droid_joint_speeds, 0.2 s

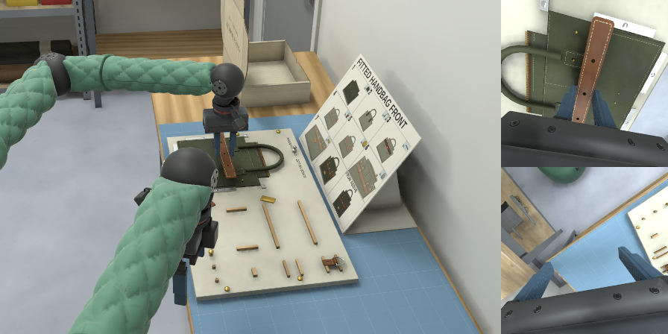R joints 109 23 -85 106 -69 97 -95, 637 75 247, 0 0 -100, 0 100 0, 110. L joints 128 95 -118 107 90 -100 124, 561 721 61, 0 -1 -100, -93 -37 1, 27. Torso joints 485. Base. Camera 865 -774 1101, -13 80 -58, 98 18 4

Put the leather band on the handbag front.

[0.01, 0.00, 0.01, -0.01, 0.01, 0.01, 0.00, 0.00, 0.00, 0.05, -0.01, -0.04, -0.04, 0.01, -0.08, 1.00, -0.008, 0.000, 0.000, 0.00]
